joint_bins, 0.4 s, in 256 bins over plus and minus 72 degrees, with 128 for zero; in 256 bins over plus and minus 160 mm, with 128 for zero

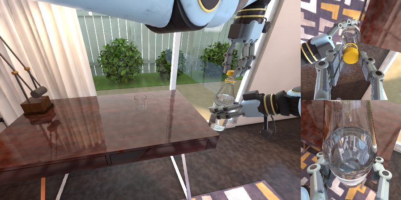R joints 51 -12 33 52 -67 -84, 656 78 201, 20 84 -50, 97 -23 1, 60. L joints 77 -16 30 -4 -107 163, 653 63 353, 0 0 -100, 53 85 0, 30. Torso joints 522. Head 34 28. Camera 148 51 476, 73 49 -47, 56 -83 0

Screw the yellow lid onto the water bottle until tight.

128 128 128 128 128 128 134 126 128 129 127 129 128 0 128 128 128
